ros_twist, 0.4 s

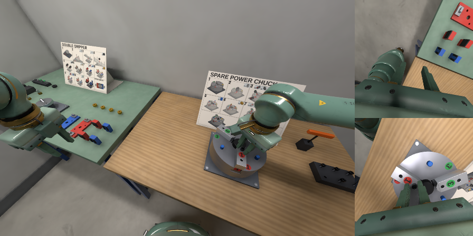R 374 -238 148, -2 0 -100, 89 46 -2, 20. L 348 376 196, -1 0 -100, 99 -17 -1, 42. Base. Camera 153 1 537, 69 1 -72, 1 -100 0

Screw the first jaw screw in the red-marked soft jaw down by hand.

right_twist: {linear: {x: 0.001, y: 0.001, z: 0.001}, angular: {x: 0.00, y: 0.00, z: 2.15}}
right_gripper: {position: 0.020}
left_twist: {linear: {x: 0.000, y: 0.000, z: 0.000}, angular: {x: 0.00, y: 0.00, z: 0.00}}
left_gripper: {position: 0.042}
cmd_vel: {linear: {x: 0.000, y: 0.000}, angular: {z: 0.000}}
